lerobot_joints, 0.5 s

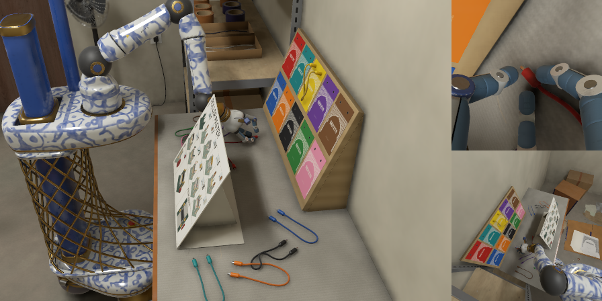R joints -14 58 -33 119 141 54 37, 604 -61 23, 71 15 -68, -67 -14 -73, 22, tips 0 -19 146, 17 10 147, -17 10 147. Torso joints 582. Base. Camera 328 -1496 963, 10 81 -57, 99 -12 -1
{"j1.pos": -14.2, "j2.pos": 58.2, "j3.pos": -33.5, "j4.pos": 118.8, "j5.pos": 140.5, "j6.pos": 53.7, "j7.pos": 37.2, "grip.pos": 16, "thumb_x.pos": 0.0, "thumb_y.pos": -18.5, "thumb_z.pos": 146.4, "index_x.pos": 16.8, "index_y.pos": 9.6, "index_z.pos": 147.0, "middle_x.pos": -17.2, "middle_y.pos": 10.0, "middle_z.pos": 146.7, "t1.pos": 582.5, "forward.pos": 0.0, "left.pos": 0.0, "turn_left.pos": 0.0}

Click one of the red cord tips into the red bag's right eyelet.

{"j1.pos": -13.9, "j2.pos": 60.4, "j3.pos": -32.7, "j4.pos": 117.3, "j5.pos": 142.9, "j6.pos": 54.6, "j7.pos": 36.2, "grip.pos": 16, "thumb_x.pos": 0.0, "thumb_y.pos": -18.5, "thumb_z.pos": 146.4, "index_x.pos": 16.8, "index_y.pos": 10.1, "index_z.pos": 146.9, "middle_x.pos": -16.7, "middle_y.pos": 10.0, "middle_z.pos": 146.7, "t1.pos": 582.4, "forward.pos": 0.0, "left.pos": -0.1, "turn_left.pos": 0.0}
